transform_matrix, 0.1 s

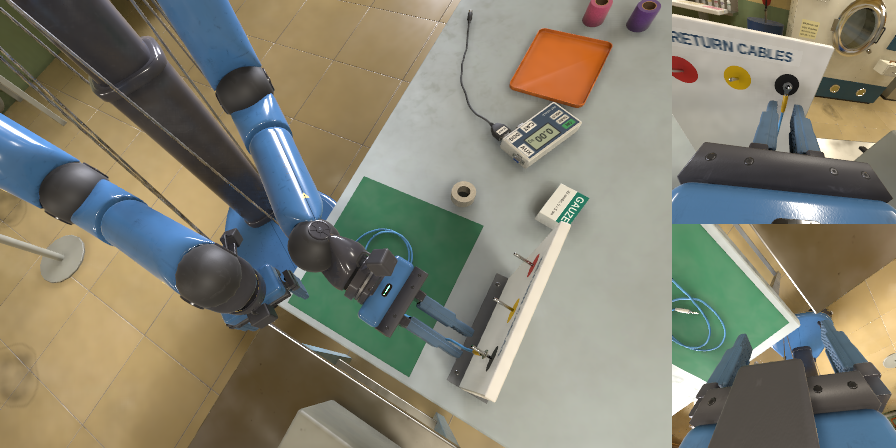R 529 49 122, 0 0 -100, 0 -100 0, 94. L 730 264 218, 88 42 -21, 43 -90 0, 19. Camera 742 203 730, -43 2 -90, 48 85 -21
right matrix: 1.000 0.000 0.000 0.529 0.000 -1.000 0.000 0.049 0.000 0.000 -1.000 0.122; gripper: 0.094
left matrix: 0.192 0.428 0.883 0.730 0.088 -0.904 0.419 0.264 0.977 -0.003 -0.211 0.218; gripper: 0.019

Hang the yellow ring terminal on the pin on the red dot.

right matrix: 1.000 0.000 0.000 0.529 0.000 -1.000 0.000 0.049 0.000 0.000 -1.000 0.121
left matrix: 0.200 0.428 0.881 0.745 0.092 -0.904 0.418 0.272 0.976 -0.003 -0.220 0.216
